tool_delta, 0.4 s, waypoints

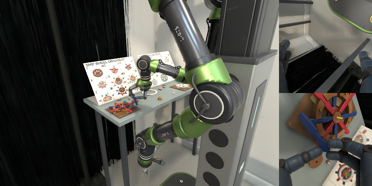R -51 365 890, -58 81 11, -81 -58 -1, 6, tips 0 -14 128, 12 12 131, -12 7 130. L 37 607 631, 22 72 66, -41 68 -61, 126, tips 0 75 145, 12 -74 147, -12 -74 147. Base. Camera 1225, -1 35 94, 100 4 0

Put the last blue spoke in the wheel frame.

R529516507505508429497t500501500i500498499m500500500 L500500500 B500500500
